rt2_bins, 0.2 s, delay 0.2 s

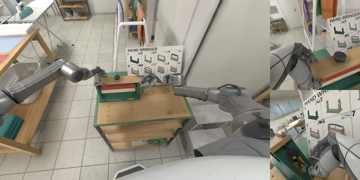R 660 -259 86, -6 86 -51, 100 6 0, 33, tips 14 24 134, 26 73 135, 6 73 135, -11 44 71. L 686 7 186, -9 -41 -91, -98 21 0, 51, tips 13 -17 134, 25 -84 135, 6 -84 136, -11 -84 131. Base. Head -17 52. Camera 129 -27 754, 59 -18 -79, -29 -96 0

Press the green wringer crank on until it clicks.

0 128 127 128 128 128 128 213 129 130 127 128 128 128 128 128 128 128 128 128 128 128 128 128 128 128 167 128 128 128 128 128 128 128 128 128 128 128 128 128 128 128 128 128
